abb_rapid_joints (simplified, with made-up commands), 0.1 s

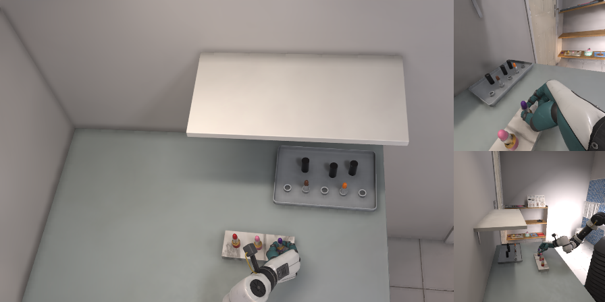R joints 2 29 121 -24 -92 128, 436 -464 66, 70 -21 -68, -30 -95 -1, 0, tips 19 37 123, 17 59 125, 7 45 63, -10 43 56, -22 42 51. Torso joints 241. Base. Camera -42 -217 1438, 51 -15 -85, -43 -90 -10
MoveAbsJ [1.6,29.4,120.9,-23.7,-92.3,127.6], v10, fine, tool0;
g_MoveTo 0.3;
Set_thumb [18.6,36.7,123.2];
Set_index [16.7,59.3,125.1];
Set_middle [6.6,44.6,62.9];
Set_ring [-9.7,42.8,56.1];
Set_little [-22.3,41.6,51.1];
Set_torso [240.8];
Set_base [0.0,0.0,0.0];

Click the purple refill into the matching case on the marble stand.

MoveAbsJ [1.3,29.3,119.6,-22.9,-91.8,128.0], v100, fine, tool0;
g_MoveTo 0.0;
Set_thumb [21.6,74.8,101.0];
Set_index [24.3,19.4,99.6];
Set_middle [6.6,44.6,62.7];
Set_ring [-9.8,42.9,55.9];
Set_little [-22.0,41.6,51.1];
Set_base [-0.1,-0.2,0.0];
